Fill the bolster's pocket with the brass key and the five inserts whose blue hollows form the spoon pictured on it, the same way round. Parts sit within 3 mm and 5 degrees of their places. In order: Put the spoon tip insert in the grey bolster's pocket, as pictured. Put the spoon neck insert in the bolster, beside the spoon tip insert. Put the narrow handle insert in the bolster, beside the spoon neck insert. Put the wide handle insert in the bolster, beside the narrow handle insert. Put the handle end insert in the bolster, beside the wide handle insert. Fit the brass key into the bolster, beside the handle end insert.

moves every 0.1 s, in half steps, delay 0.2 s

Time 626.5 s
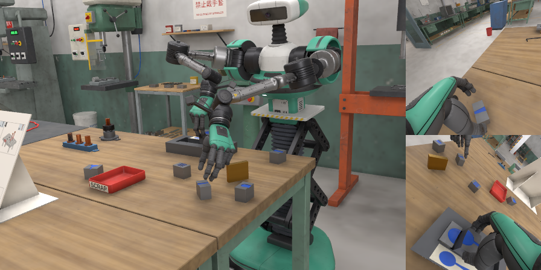C514 R499589611508599512445514418043t516518625i523576626m505576626r490543556l478541551e469516699 L496591507461591489473500596067t515495624i523412625m506411626r490460566l479461559e580534582

R502500500491500505500 L500526502t500495500i500505500m500505500
R504504503488500510500 L500518500t500496500i500505500m500505500
R505510505486500512500t502545483i499476493m500478492 L500512498t500496500i500505500m500505500
R507510505486500510500e500504502 L500508500t500496500i500499500m500506499
R506512503e500506498 L500506502t500496500i500499500m500500499
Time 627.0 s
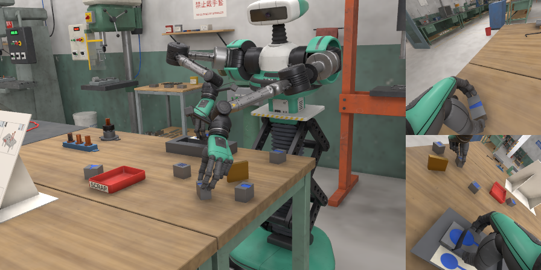C514 R499591611505600507445509417043t516517625i523575625m505575625r490543556l478541551e468517699 L495598507461591489474500597051t515487624i523421625m506419626r490460566l479461559e576540586

R504510501496500501500e500502498 L497506504t500501500i500501500m500501500
R504508499 Lt501485498i499510499m500509498r500500499l500500499
R507504497 Lt503468491i499518497m500518495r500500497l500500497
L502500500t504457485i498523495m499523493
Lr500500497l501499497
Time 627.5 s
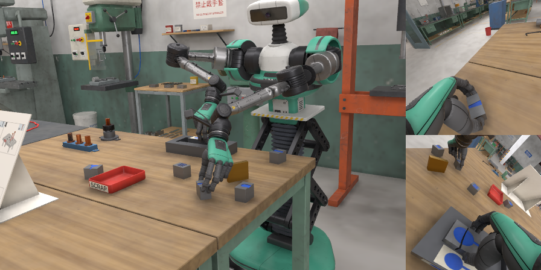C514 R500594611500600501444501417043t515517625i524575625m506575625r490543556l478541551e468518699 L494600507461591489474500597046t515483624i523422625m506422625r490460566l479461559e574541587

Lt505457484i498523495m499523493r500500497
Lr500500497l501499498
Lt504456483r500500497l500500498
R502502500t501524495i499488498m500489497 L500494500
R502504500t501500500i500499500m500499500 L500486502i498523494r500499497l500500498
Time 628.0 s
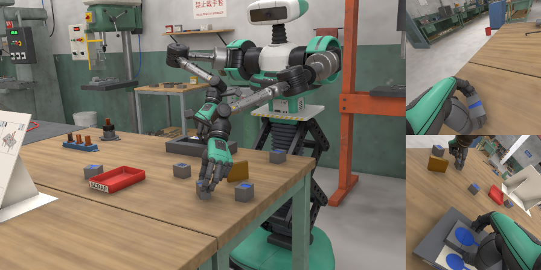C514 R501595611500600500444501417043t515517625i524575625m506575625r490543556l478541551e468518698 L494600507461591489474500597043t515482624i523424625m506424625r490460561l479460555e575541587

R502500500t500499500i500501500m500501500 L498468514502502500500
R502490502t500499500i500502500m500502500 L499444532502508500500
R502480502i500502500m500502500 L501426549502512502500r499499499l500499499
R493452505500498500500t500499500i500503500m500503500 L500418577502518502500e572432452
R476420512500494500500t500493499i500508500m500508500r500500503l500500502 L497418609504526501500
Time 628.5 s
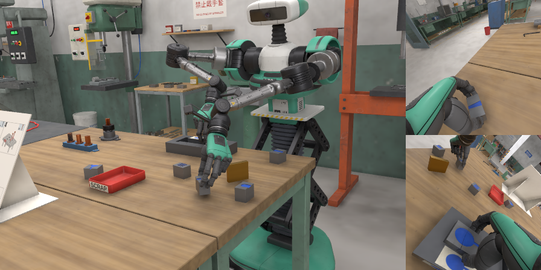C514 R501594610501600501444501417048t515513625i524577626m506577626r490543556l478541551e468518698 L494595510461592491476499597043t514482624i523424625m506423625r490459558l479460552e580536582

R439392527500490500500t500490499i500512500m500512500r500499504l500499503 L496436633504532501500t506456483r500499499l500499499
R402384544500484500500t500488500i500515500m500515500r500497504l501498506 L494462643506532501500
R372394555500478500500i500509500m500509500r500498505e504494632 L494484645506534499500e534480487
R361418560500474500500t500497500i500503499m500503499r500499505l500500503e510510621 L492492642506534499500e519482493
R361450560500474500500r500501503l500500502e514524595 L493496641506534499500e515488496
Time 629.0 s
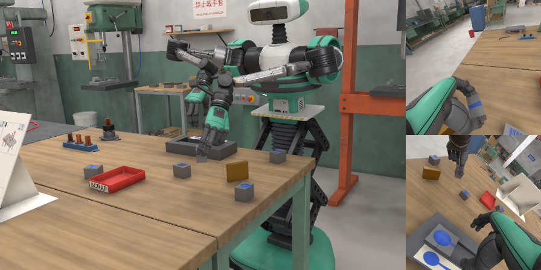C514 R490575615500600501450501413072t515503624i524590626m506590626r490541560l478540554e468513714 L493580537459591501497497600043t514482624i523424625m506423625r490458556l478458551e596524573

R366478556502474502500r500500502l500500502e511530571 L492494642506534499500e506492499
R392502546502480502500r500500502e509526546 L492494642506534499500e498494502
R430516532502486502500e504518525 L492494642506534499500e485494506
R467518517 L493496641506534499500e478492509
L493494641506534499500e472492512
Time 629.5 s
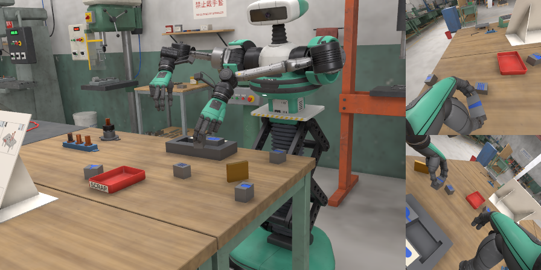C514 R458563628500600500469500405078t515500624i524593625m506593625r490540565l479539559e470518736 L492580572463591516525493597043t514482624i523424625m506423625r490458556l478458551e599521572

R500502502 L495496637506532499500e465496515
L494496631504530499500e463498517
L496504603504524499500e467502515
L498514564502516498500
L500526528502508498500
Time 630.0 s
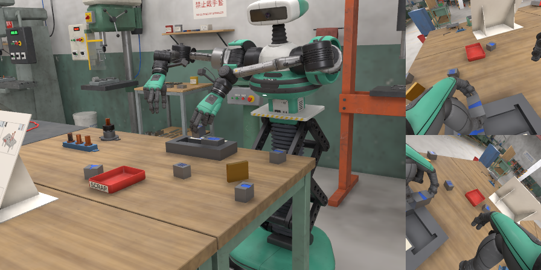C514 R453565630500600500472500404078t515500624i524593625m506593625r490540566l479540559e471519738 L490580607470591529550489586043t514482624i523424625m506423625r490458556l478458551e592520575

L501528508
L502520500
L502508500
hold
hold
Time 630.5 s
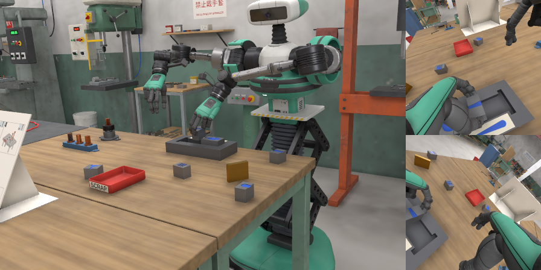C514 R453566630500600500472500404078t515500624i524593625m506593625r490540566l479540559e471519738 L490586616474591533557487581043t514482624i523424625m506423625r490458556l478458551e588523576

hold
hold
hold
R502498500
L502494500
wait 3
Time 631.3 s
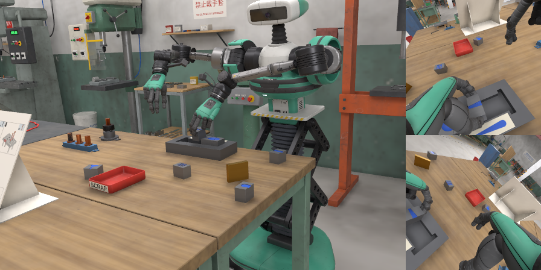C514 R453565630500600500472500404078t515500624i524593625m506593625r490540566l479540559e471519737 L490586616473591533557487581043t515482624i523424625m506423625r490458556l478458551e588523576

L506502499500498498500
L509508497499498496500
L509512497499498496500
L504510499
L501504496
L499500496498500502500
L502502498493500505500
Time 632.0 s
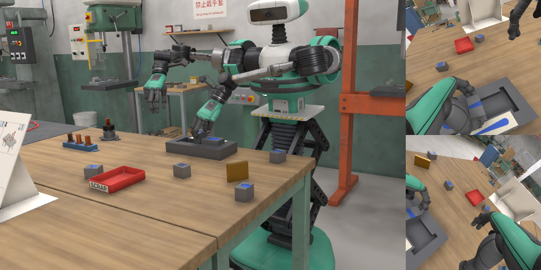C514 R453565630500600500472500404078t515500624i524593625m506593625r490540566l479540559e471519737 L491589616475591532555486582043t515482624i523424625m506423625r490458556l478458551e588524576

L505506505489500508500
L509512505484500510500e493498503
L509512507486500510500e493500503
L507512505491500507500e495504503
L504508503e498506502
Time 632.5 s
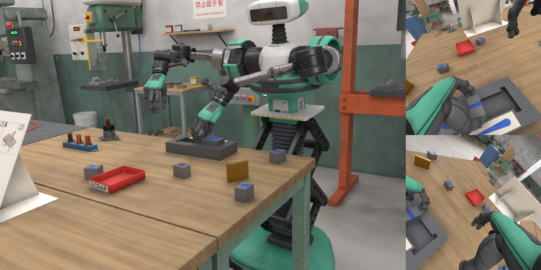C514 R454565630500600500472500404078t515500624i524593625m506593625r490540566l479540559e471519737 L492591616471592526556495583043t515482624i523424625m506423625r490458556l478458551e588524577

L506508499e500502500
L509506497
hold
hold
hold
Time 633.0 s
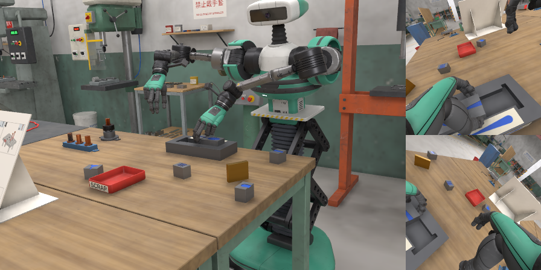C514 R453566630500600500472500404078t515500624i524593625m506593625r490540566l479540559e470519737 L493594616468592522556500583043t515482624i523424625m506423625r490458556l478458551e587525577

L504502501t503476495i499512498m500512497
Lt500501500i500501500m500501500
L504490501i500499500m500499500
L504472499t500501500i500498500m500498500
R502498500 L506438489500500498500t500501500i500498500m500499500
L511410469498500498500t500502500i500498500m500498500e532450491
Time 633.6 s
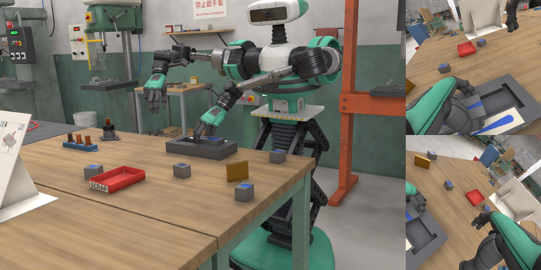C514 R453565630500600500472500404078t515500624i524593625m506593625r490540566l479540559e470519737 L493594615468592522556500583047t515484625i524422626m506421626r490458556l478458551e588525577

L525394431497498495500t500508500i500493500m500493500r500500503l500502503e559440483
L536398396495498491500t500512500i500488500m500488500r500501504l500501503e582444478
L546424372494498489500t500513500i500485500m500486500r500503504l501502506e590466477
L547452364494498489500i500491500m500492500r500501505l500501503e584480483
L552482362494496489500i500498500m500498500r500500504l500500503e575496485
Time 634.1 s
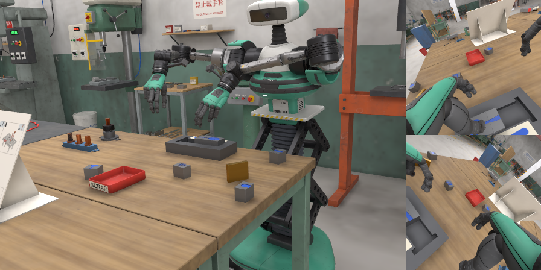C514 R454565630500600500472500404078t515500624i524593625m506593625r490540566l479540559e470519737 L498573603471594520555500584063t515492625i524414626m507414626r490458559l478459553e599515573

L550492362494496489500i500502500r500499503l500500502e569500488
L548498362494498489500r500500502e560506491
L548500362494498489500r500500502l501500501e547510495
L549500364491496491500l501500501e541510496
L549500364491496491500e529506498
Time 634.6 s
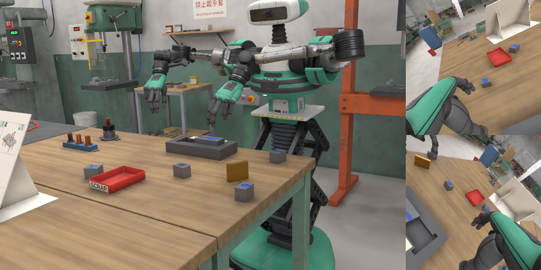C514 R454565630500600500472500404078t515500624i524593625m506593625r490540566l479540559e471519737 L510567569479597514553499585078t515500625i524407626m507406626r490460564l478460558e618513570

L549500364492498489500l500501501
L550498362494498489500
L549500364494496489500
L550498362493496491500
L547498364491498491500e480504499
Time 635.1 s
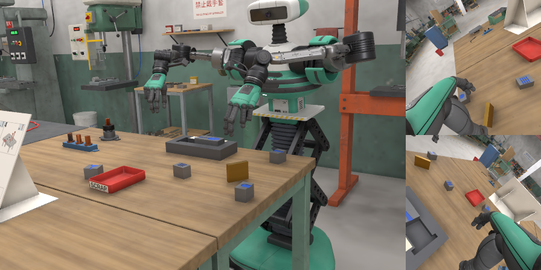C514 R454565630500600500472500404078t515500624i524593625m506593625r490540566l479540559e471519737 L522567534488599508551499586078t515500625i524407626m507406626r490460566l479461559e625515569

L547498366491498491500
L544500369492498489500
L543504379493496491500
L530516412493498493500
L518522448
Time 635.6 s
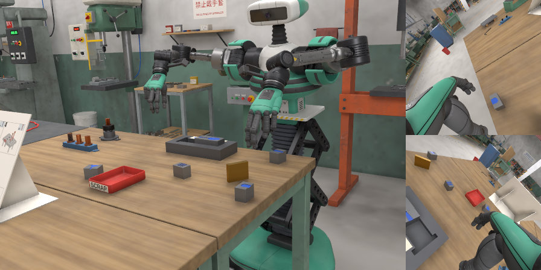C514 R454565630500600500472500404078t515500624i524593625m506593625r490540566l479540559e470519737 L535567500496600503549499587078t515500625i524407626m507406626r490460566l478461560e618518569

L505516479496500497500
L501506494
hold
hold
hold
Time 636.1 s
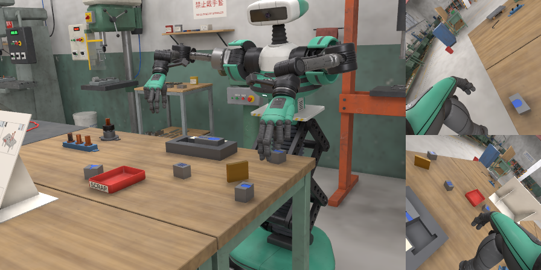C514 R454565630500600500472500404078t515500624i524593625m506593625r490540566l479540559e470519737 L539571486500600500548500588078t515500625i524407626m507406626r490460566l478461560e610522569

hold
B499500499
B496494493
B490486483
B485479475
B485480476
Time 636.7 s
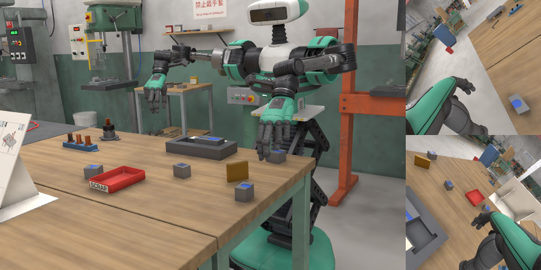C514 R453565631500600501471500404078t515500624i524593625m506593625r490540566l479540559e471519739 L538571487500600500548500588078t515500625i524407626m507406626r490460566l478461560e609522570

B491487485
hold
hold
hold
hold
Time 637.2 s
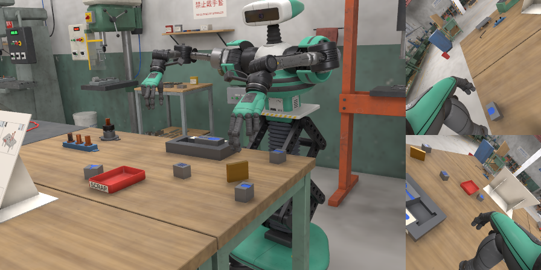C514 R448565651500600499465499406078t515500624i524593625m506593625r490540566l479540559e472519755 L523569502500600499554501584078t515500625i524407626m507406626r490460566l478461560e600522578

hold
hold
hold
hold
hold
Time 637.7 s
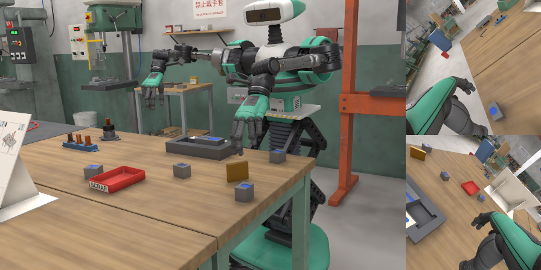C514 R448565649500600500466500406078t515500624i524593625m506593625r490540566l479540559e472519754 L524570500500600500553500584078t515500625i524407626m507406626r490460566l478461560e600522577

hold
R511486496 L502506502
R527474484498502498500 L502522500
R559470460497506493500 L507558497
R588480439495510491500 L509584493
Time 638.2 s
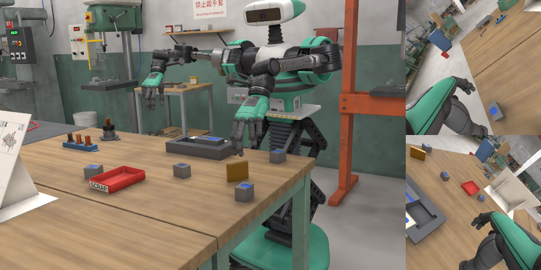C514 R449565648500600500466500406078t515500624i524593625m506593625r490540566l479540559e472519754 L525571499500600500553500585078t515500625i524407626m507406626r490460566l478461560e601522577

R613488424496512489500e487470441 L509580495500498500500
R619496421494512487500e489464427 L505554497
R621498424494512487500e492462420 L502524500
R621498424494512489500e495464414
R621496422492514489500e501468403
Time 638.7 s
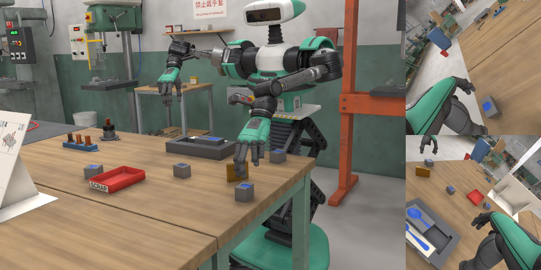C514 R471560633507600497458500409078t515500624i524593625m506593625r490540566l479540559e470513742 L526587498500600500553500585078t515500625i524407626m507406626r490460566l478461560e601529577

R622498420492514487500e508470396
R623502422492512487500e514476393
R621498422492512489500e523478390
R621498424492512489500e534482386
R621500424492514489500e544486385
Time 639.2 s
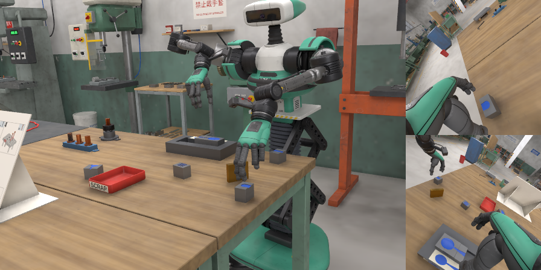C514 R501560614516598491448500414078t515500624i524593625m506593625r490540566l479540559e470505718 L526588499500600500553500585078t515500625i524407626m507406626r490460566l478461560e601530577

R623514424490514488500e552494387
R623534422490512488500e561514382
R621562422490512488500e569528383
R619590423492512489500e577550382 L500500500
R616606427491512491500e580584391
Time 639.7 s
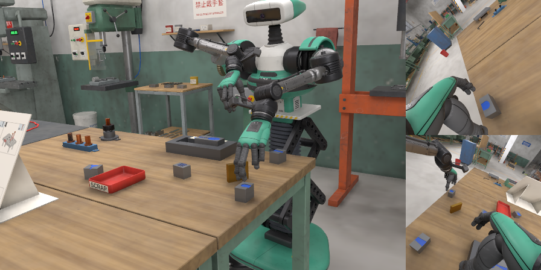C514 R532563594524595482439500421078t515500624i524593625m506593625r490540566l479540559e482502689 L526588499500600500553500585078t515500625i524407626m507406626r490460566l478461560e601530577

R607602434491512493500e571624410
R578578453493510493500e549620443
R543546472495506495500e528588474
R514518488e511542492
hold
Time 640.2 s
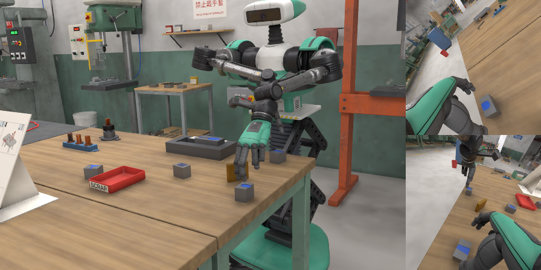C514 R559585577529592474432501427078t515500624i524593625m506593625r490540566l479540559e500524664 L526588498500600500553500585078t515500625i524407626m507406626r490460566l478461560e601530577

hold
hold
hold
hold
hold
R497500504 L500500502
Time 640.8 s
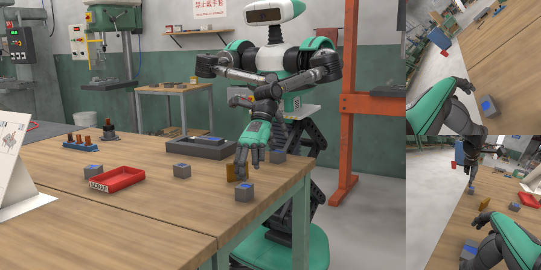C514 R561588575530591472431500427078t515500624i524593625m506593625r490540566l479540559e501529663 L526588498500600500553500585078t515500625i524407626m507406626r490460566l478461560e601530577

hold
R498500502 L500500502
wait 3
R497508504t500506500i500492500m500494500
R497518506500502500500e495524503
R495530505t500506500i500493500m500495500e495544505
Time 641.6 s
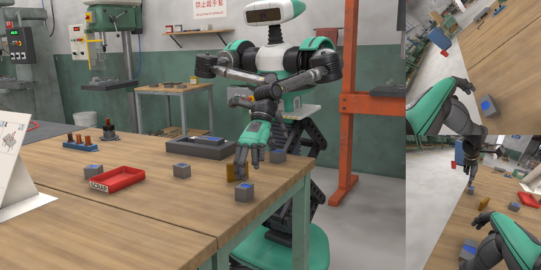C514 R561588575530591472431500427078t515500624i524593625m506593625r490540566l479540559e501529663 L526588499500600500553500585078t515500625i524407626m507406626r490460566l478461560e601530577

R497536506t500506500i500493500m500495500e497554508
R497538504t500505500m500495500e499554508
R499534504t500505500i500494500m500495500e501554508
R500528502t500505500i500495500m500495500e503544507
R500520500t500505500i500495500m500495500e503532507
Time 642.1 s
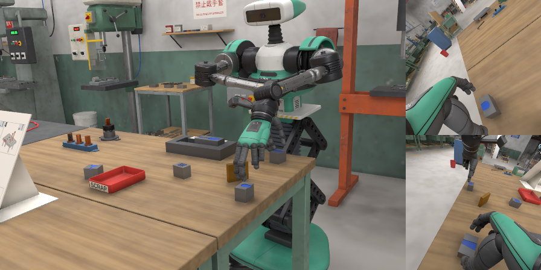C514 R560595577529591472431500428058t515510624i524581625m506584625r490540566l479540559e500539665 L526588499500600500553500585078t515500625i524407626m507406626r490460566l478461560e601530577

R500512500t500504500i500495500m500495500e503524505
R500508502t500504500i499501500m500496500e503524505
R502506502t500499500m500499500e503522505
R502506502t501515498i499492499m500493499r500500499l500500499e503520505
Rt502532492i499482497m499485496r500500497l500500498
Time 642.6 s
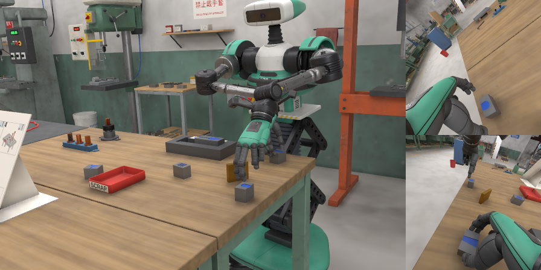C514 R559599577529591472431500428048t515515624i524577625m506578625r490540566l479540559e500547666 L526588499500600500553500585078t515500625i524407626m507406626r490460566l478461560e601530577

Rt504543485i498476495m499479493l501500497
Rm499479493r500500497
Rt504543484i497475494m499477492r500500497l501501498
Rr500500497l500500498
R500496500r500500497l500500498
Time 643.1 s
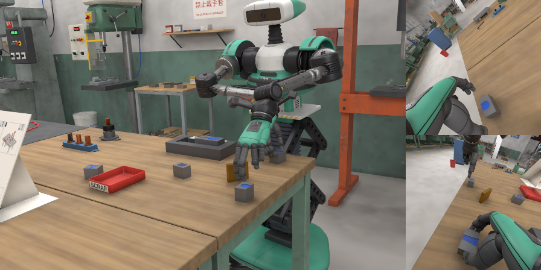C514 R560600577529591472431500428043t515518624i524577625m506577625r490540563l479540556e501550667 L526588499500600500553500585078t515500625i524407626m507406626r490460566l478461560e601530577

R498486502e497506504
R480458513r500501497l500501498e479508517
R447418530500498498500
R410398549503496496500
R382398567505494497500r499501498l500501498
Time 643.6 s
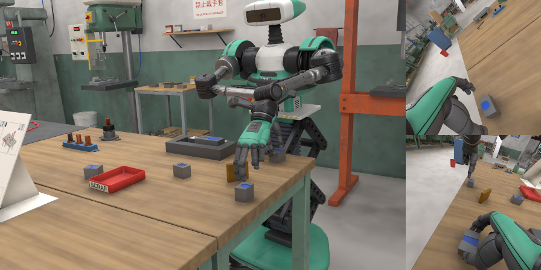C514 R559598577530591472431500428043t515517624i523576625m505576625r490540559l479540553e500551668 L526588499500600500553500585078t515500625i524407626m507406626r490460566l478461560e601530577

R369424577505492497500e401468604
R366456579505492495500e409478620
R367482577505492495500i499476494r500502499e424486628
R366494579505492495500e439488632
R365494578505492497500e456486631
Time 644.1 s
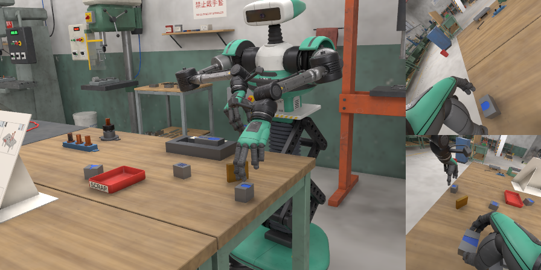C514 R531579593534591476435504424043t515517624i523576625m505576625r490541556l478542551e477545689 L526588499500600500553500585078t515500625i524407626m507406626r490460566l478461560e601530577

R366496579507492497500e468484629
R369496577507492497500e482484619
R373496576507492497500e491484608
R393500562505494497500e497486585
R427512543
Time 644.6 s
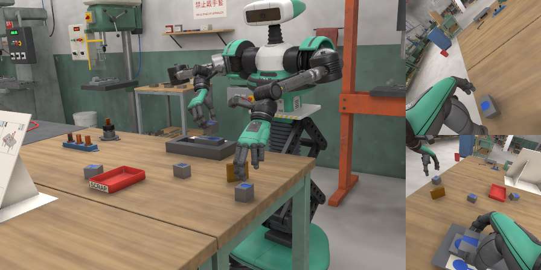C514 R499579613538591483440510420043t514517624i524576625m506576625r490543555l478542551e467542721 L526588499500600500553500585078t515500625i524407626m507406626r490460566l478461560e601530577

R462522523502496498500
R487528508
R500524502
R502512500
hold
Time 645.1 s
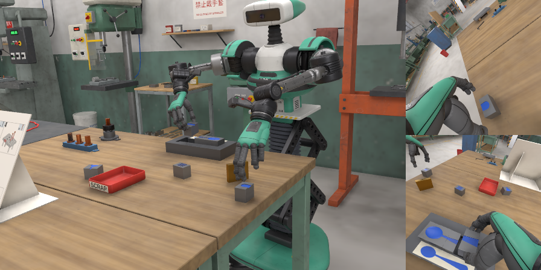C514 R482583622541590487444513418043t514517624i524576625m506576625r490543555l478542551e467541734 L526588499500600500553500585078t515500625i524407626m507406626r490460566l478461560e601530577

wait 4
R502494500
hold
hold
hold
R504504499496504499500 L494506501t500496500i500503500m500504500
R509512497492506497500 L486516502502502500500
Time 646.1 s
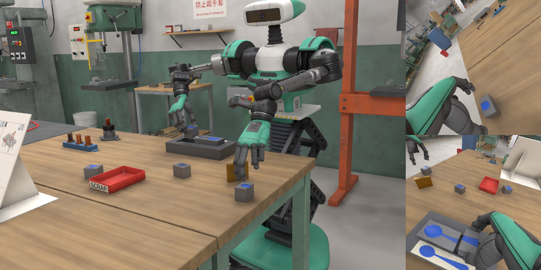C514 R483585622541590487444513418043t514517624i524576625m506576625r490543555l478542551e467542734 L526588499500600500553500585078t515500625i524407626m507406626r490460566l478461560e601530577

R508516499492504497500 L483528503t500496500i500504500m500504500
R504514501 L485534504500504500500t500496500i500503500m500505500
R502512500 L491536503t500496500i500504500m500505499
R502510498 L496532501t500496500i500503500m500505499
R499504496498500500500 L500526500t500496500i500504500m500505500
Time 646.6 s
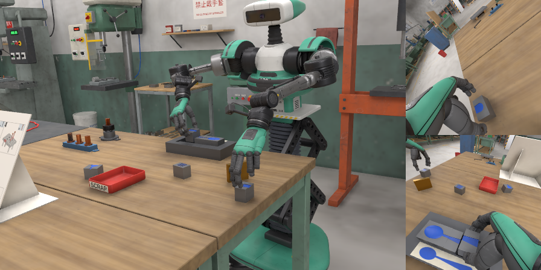C514 R484588621541589482442511419043t514517624i524576625m506576625r490543555l478542551e468544735 L522594499500600500554499584067t515495625i524412626m506413626r490460566l478461560e596533578

R497500495496500501500 L500518502t500496500i500504500m500505500
R498500500493500507500t505544483m500479493 L500512500t500496500i500504500m500505500
R502504502488500510500 L500508500t500496500i500504500m500505500
R503510505486502510500 L500506498t500496500i500505500m500505500
R505514505484500510500 L500504500t500496500i500505500m499500500
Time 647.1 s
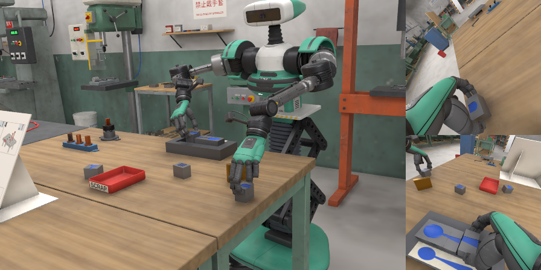C514 R484590621539590480442507419043t514516624i524574625m506575625r490543555l478542551e468545736 L522599499500600500554500584054t515489625i524418626m506421625r490460566l478461560e594536579

R506514503 Lt500496500i500505500m500499500
R504512501 Lt500496500i500506500
R504506499 Lt500500499i500501500m500501500
R505502497 Lt501484497i499509498m500509498r500500499l501500499
R504502499 Lt503467491i498517496m499517495r500500497l501500497
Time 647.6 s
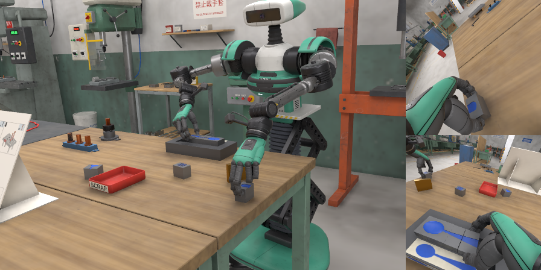C514 R485594621535590472442498419043t514516624i524574625m506575625r490543555l478542551e469547739 L522600499500600500554500584047t515485625i524423626m506421626r490460566l478461560e594537579

Lt504456485i498524494m499522493
Lr500500497l501500497
Lt505456484i498525494m500522493r500500497
Lm500522492l501499498
R504506499t503524495i499488498m500490497 L500494500r500500497l500500498
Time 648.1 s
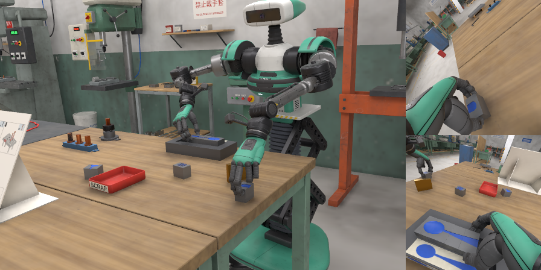C514 R485594621535590472441498419043t514516624i524575625m506575625r490543555l478542551e469547739 L522600499500600500554500584043t515482624i524424625m506423625r490460562l479461556e594537579

Rt499500500i500499500m500499500 L500486502
R504500499t500499500i500501500m500501500 L493462517t505456483r500499497l500500498e524468491
R504486501t500499500i500501500m500501500 L483426542e543444484
R497456508500500502500t500499500i500502500m500502500 L472404577502500500500e549430485
R483420520501498504500t501499500i500503500m500503500 L461398609504500499500r499499498l500499499e542434492
